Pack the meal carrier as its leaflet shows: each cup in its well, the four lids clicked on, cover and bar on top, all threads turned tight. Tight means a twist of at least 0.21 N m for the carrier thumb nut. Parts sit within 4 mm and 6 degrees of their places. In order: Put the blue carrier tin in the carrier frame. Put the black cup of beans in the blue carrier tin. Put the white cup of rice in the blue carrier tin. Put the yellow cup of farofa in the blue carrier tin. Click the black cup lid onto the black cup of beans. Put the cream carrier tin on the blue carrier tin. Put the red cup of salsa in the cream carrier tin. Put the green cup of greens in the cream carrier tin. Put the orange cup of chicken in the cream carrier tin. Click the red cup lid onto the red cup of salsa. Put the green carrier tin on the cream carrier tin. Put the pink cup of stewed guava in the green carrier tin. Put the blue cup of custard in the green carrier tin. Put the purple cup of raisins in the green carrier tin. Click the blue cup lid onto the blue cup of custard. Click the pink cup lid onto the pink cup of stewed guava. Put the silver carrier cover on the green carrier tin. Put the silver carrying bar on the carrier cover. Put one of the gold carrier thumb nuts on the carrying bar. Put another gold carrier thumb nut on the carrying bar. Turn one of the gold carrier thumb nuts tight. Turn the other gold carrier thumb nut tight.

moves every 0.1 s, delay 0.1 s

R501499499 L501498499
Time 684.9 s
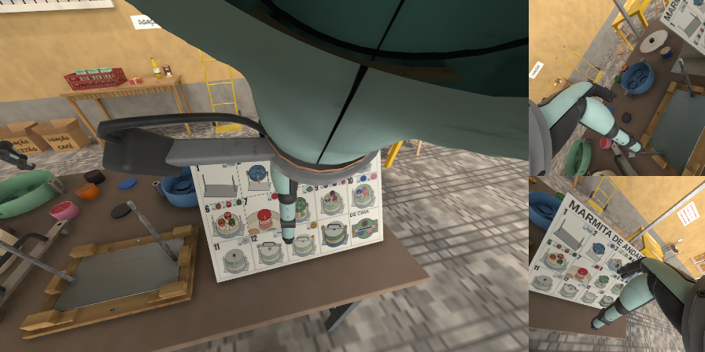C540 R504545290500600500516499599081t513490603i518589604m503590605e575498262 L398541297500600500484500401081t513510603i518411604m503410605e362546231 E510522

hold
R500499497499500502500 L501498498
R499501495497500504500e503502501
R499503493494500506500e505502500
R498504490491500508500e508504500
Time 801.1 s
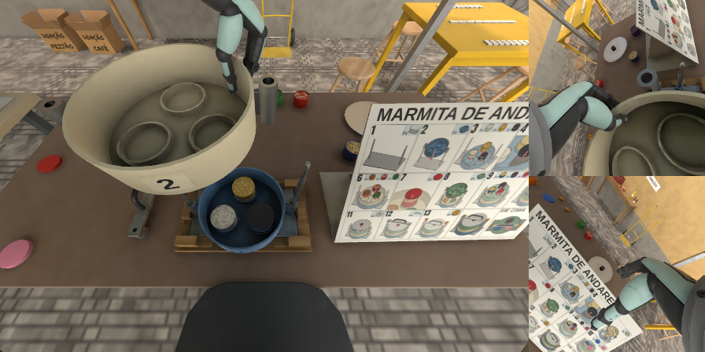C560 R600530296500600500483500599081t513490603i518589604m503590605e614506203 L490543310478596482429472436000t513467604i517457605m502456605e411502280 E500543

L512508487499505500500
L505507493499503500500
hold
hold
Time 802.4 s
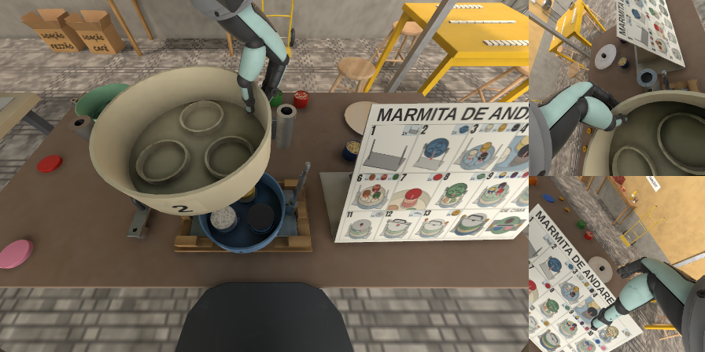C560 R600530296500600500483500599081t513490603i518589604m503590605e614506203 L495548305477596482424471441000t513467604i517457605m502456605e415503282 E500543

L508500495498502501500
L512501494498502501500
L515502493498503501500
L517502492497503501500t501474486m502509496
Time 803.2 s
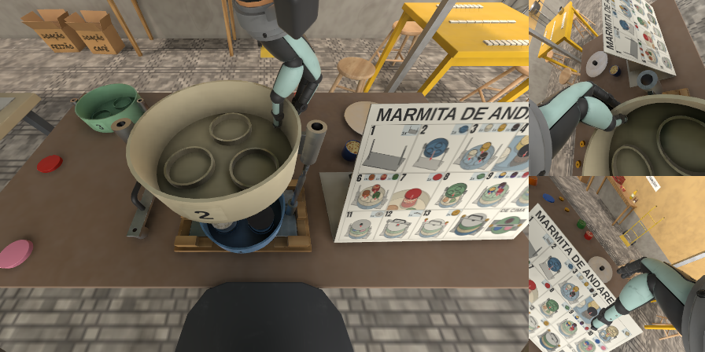C560 R600530296500600500483500599081t513490603i518589604m503590605e614506203 L505551301475595480421468448000t513467604i518457605m504456605e424503286 E500543

L499501499
hold
hold
hold
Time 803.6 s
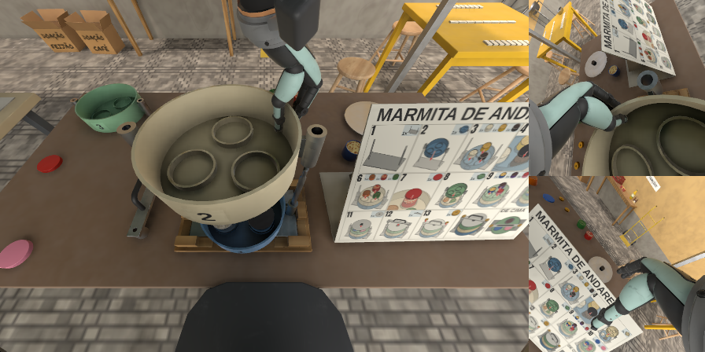C560 R600530296500600500483500599081t513490603i518589604m503590605e614506203 L505552301475595480421468448000t513467604i518457605m504456605e424504286 E500543

L499497498500499501500
hold
L499497499501498502500
L499496499502497502500
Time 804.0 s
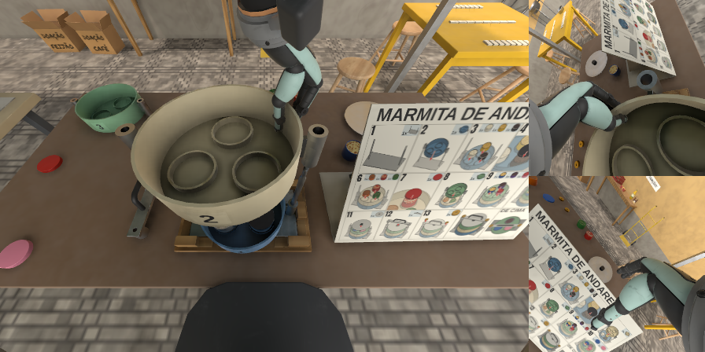C560 R600530296500600500483500599081t513490603i518589604m503590605e614506203 L505552301474595480422467447000t513467604i518457605m504456605e424503286 E500543

L499496499502497502500
L499497499502498502500
L499497499501499502500
L499497499501499502500
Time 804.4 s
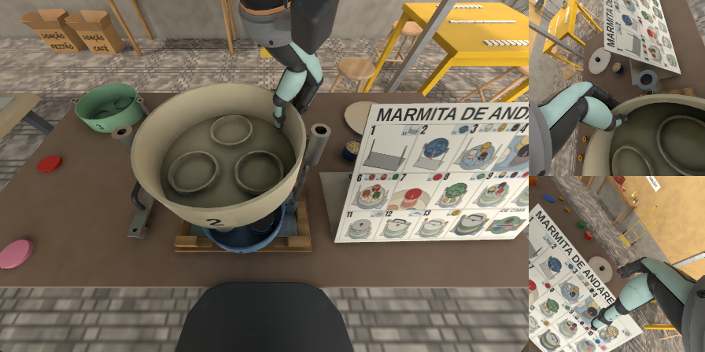C560 R600530296500600500483500599081t513490603i518589604m503590605e614506203 L505551301473595482425468443000t513467604i518457605m504456605e425501285 E500543

hold
L499498498
hold
Lt503474487m500510495
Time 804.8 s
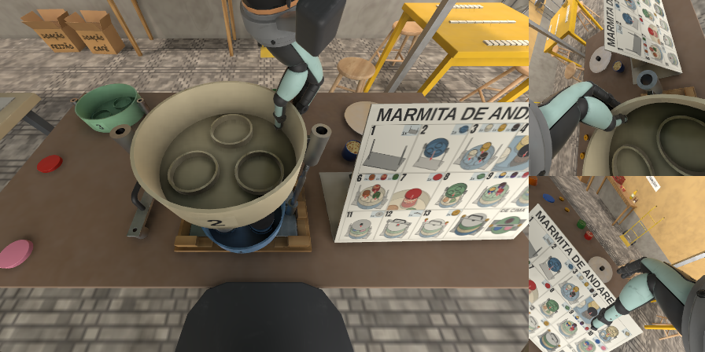C560 R600530296500600500483500599081t513490603i518589604m503590605e614506203 L505551301472595483425468442000t513467604i518457605m504456605e426501285 E500543

hold
hold
L499499499
L499500499
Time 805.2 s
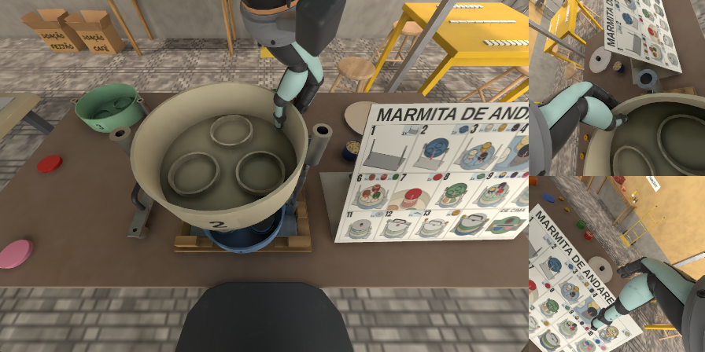C560 R600530296500600500483500599081t513490603i518589604m503590605e614506203 L505551301472595483425468442000t513467604i518457605m506456605e426501285 E500543

L499501499499500500500
L499503499499501500500
L498505499
L499506499
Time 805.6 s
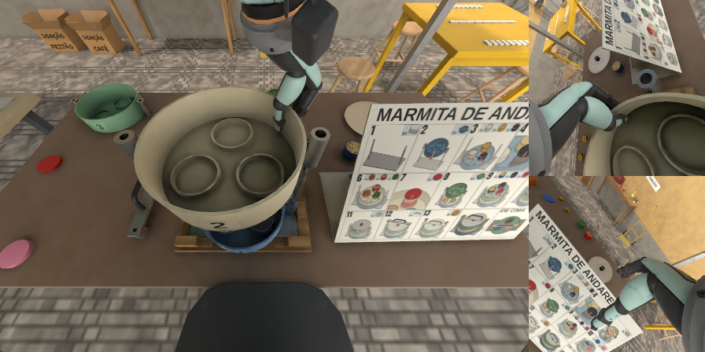C560 R600530296500600500483500599081t513490603i518589604m503590605e614506203 L505553301472595483425468443000t513467604i518457605m506456605e425502285 E500543

L499507499
L499507498
L499505498
L499503499
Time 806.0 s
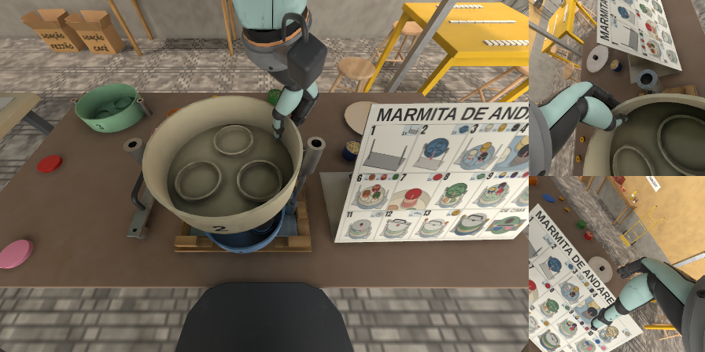C560 R600530296500600500483500599081t513490603i518589604m503590605e614506203 L505557301473595483425468443000t513467604i518457605m506456605e425503286 E500543

Lt502473486m498511494
hold
hold
L499499498i499515492m503508495
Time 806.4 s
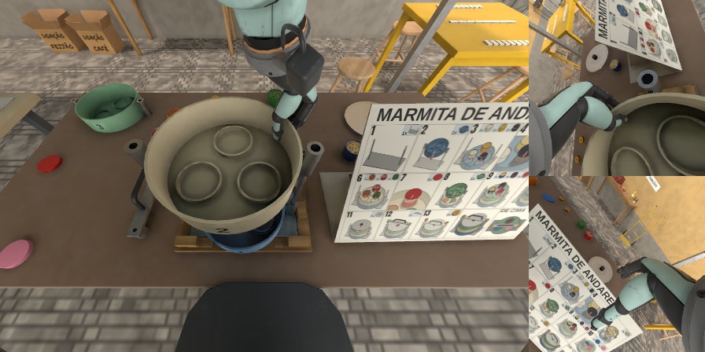C560 R600530296500600500483500599081t513490603i518589604m503590605e614506203 L505558301473595483425468443000t513467604i517457605m501456605e425504287 E500543

L499502498
L499506499
L499508499499501501500
L499509499
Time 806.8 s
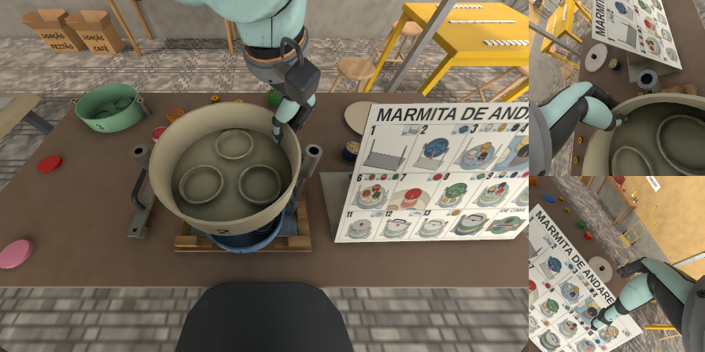C560 R600530296500600500483500599081t513490603i518589604m503590605e614506203 L505560301472595483424467443000t513467604i517456605m503456605e425505287 E500543

L499509499
L499508499
L499508499
L499508498
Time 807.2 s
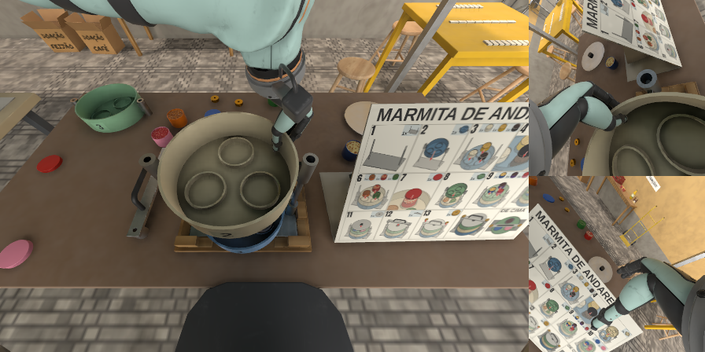C560 R600530296500600500483500599081t513490603i518589604m503590605e614506203 L505565301472594483424467444000t513467604i517456605m503456605e425507289 E500543

L499507499
L499505499
L499503499
hold
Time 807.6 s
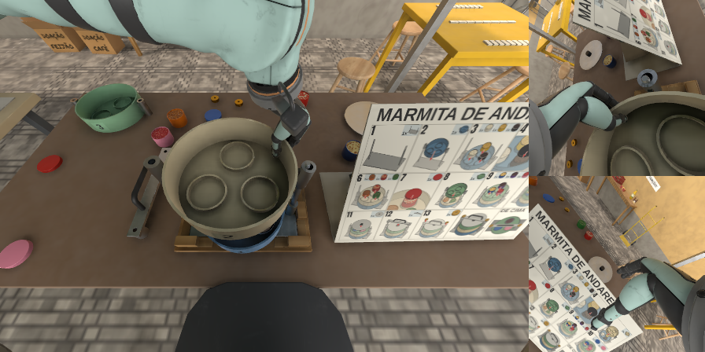C560 R600530296500600500483500599081t513490603i518589604m503590605e614506203 L505569301472594482424467444000t513467604i517457605m503456605e426509290 E500543

hold
hold
L499496499
L499494499
L499491499
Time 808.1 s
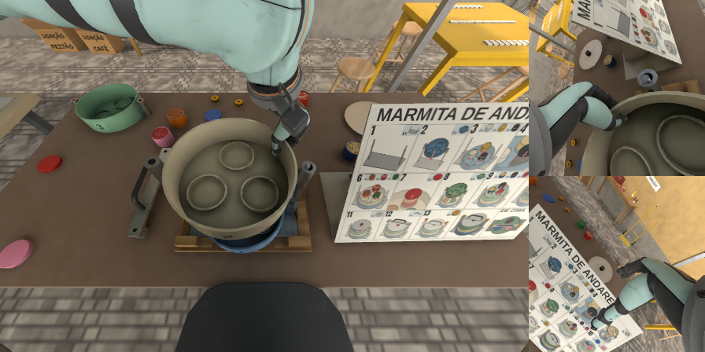C560 R600530296500600500483500599081t513490603i518589604m503590605e614506203 L505569301472594482424467444000t513467604i517457605m503456605e426509290 E500543

L499488498
L499487498
L499487499500500500500
L499489499
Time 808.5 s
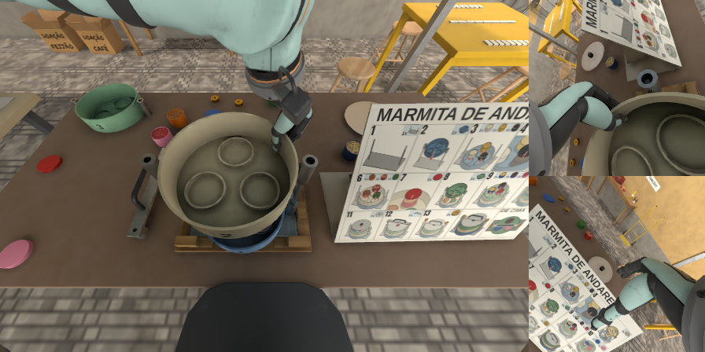C560 R600530296500600500483500599081t513490603i518589604m503590605e614506203 L505564301472594483424467444000t513467604i517456605m503456605e425507289 E500543

L499492499
hold
hold
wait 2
L500499499499500500500
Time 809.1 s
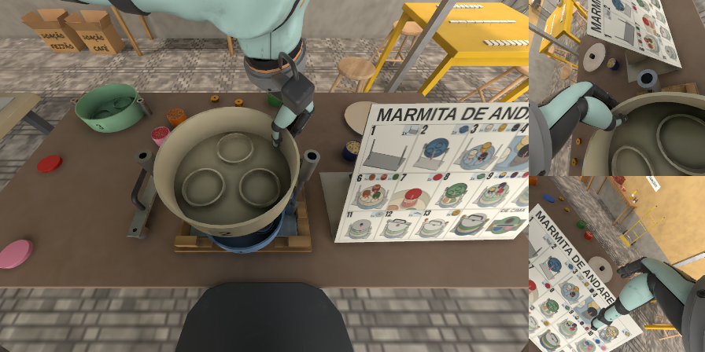C560 R600530296500600500483500599081t513490603i518589604m503590605e614506203 L505562301472595483424468444000t513467604i517456605m503456605e425506288 E500543

L500500499498500500500
L499500499498501500500
L499500499498501499500
L499501499
